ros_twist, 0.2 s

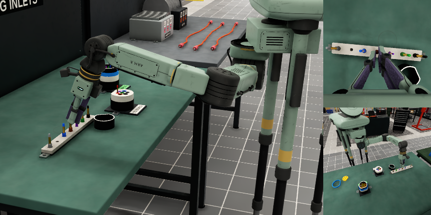R 797 213 912, 37 -9 -93, -23 -97 0, 5. Base. Camera 546 1578 1460, -1 -94 -35, -100 1 2

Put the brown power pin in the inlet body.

twist: {linear: {x: 0.001, y: 0.001, z: 0.051}, angular: {x: 0.00, y: 0.00, z: 0.00}}
gripper: {position: 0.000}
cmd_vel: {linear: {x: 0.000, y: 0.000}, angular: {z: 0.00}}
